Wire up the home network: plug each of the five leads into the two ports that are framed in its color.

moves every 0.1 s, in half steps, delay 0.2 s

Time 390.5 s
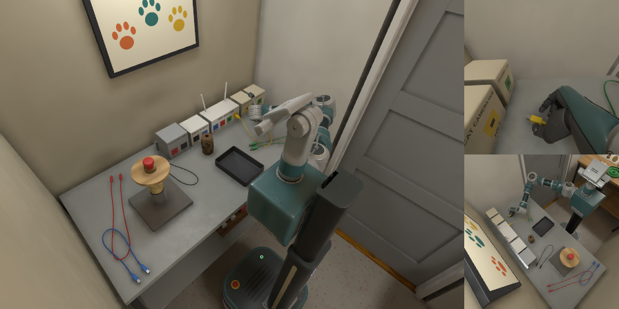C548 R549742543479582553593500538013t515527625i515567625m507543574r490540566l479539560e606676478

R500504500
R500504497
R498504496
R500498497
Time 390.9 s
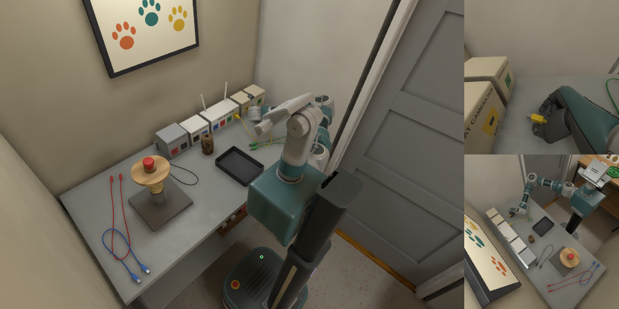C548 R549744544479582553593499538013t515527625i515567625m507543574r490540566l479539560e605676479

hold
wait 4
Rt499501500i500499500
Rt499505500i500496500
hold
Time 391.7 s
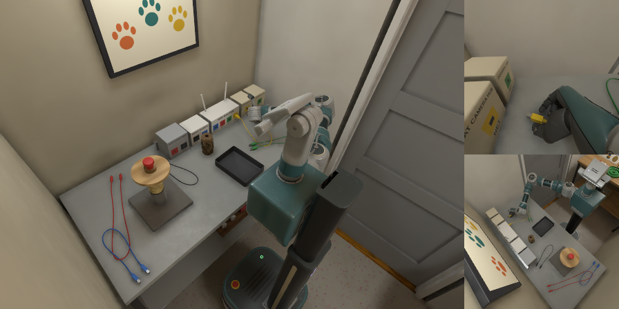C548 R549744544479582553593500538013t516527624i515567625m507543574r490540566l479539560e605676479

Rt500505500i500496500
Rt500505500i501496500
Rt500505500i501496500
Rt499505500i500496500
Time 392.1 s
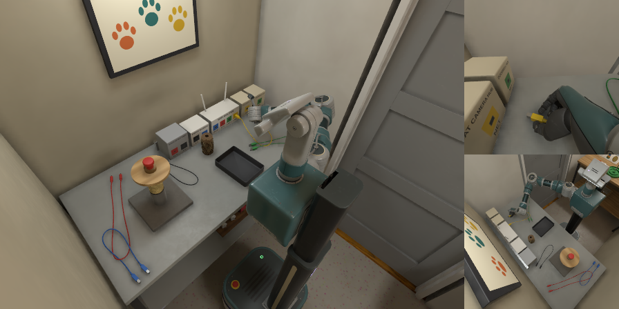C548 R549744544479582553593500538006t515532625i515563625m507543574r490540566l479539560e605676479

Rt499505500i500496500
Rt500504499i500497499
Rt501513495i502488495m500500498r500501498l500501498
Rt502521491i504480492m500500497r500500497l501500497
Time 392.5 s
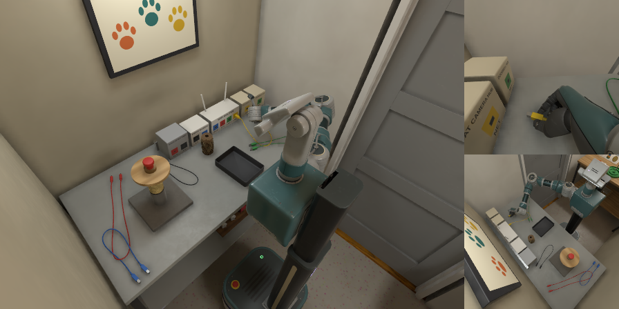C548 R549744544479582553593500538001t516535625i516560626m507543574r490540566l479539560e605676479

Rt501515494i502486495m500500497l501501497
Rt500509497i501491497m500500497r500500497l501501497
Ri500490496m500500497r500500497
Rm500500497r500500497l500500498
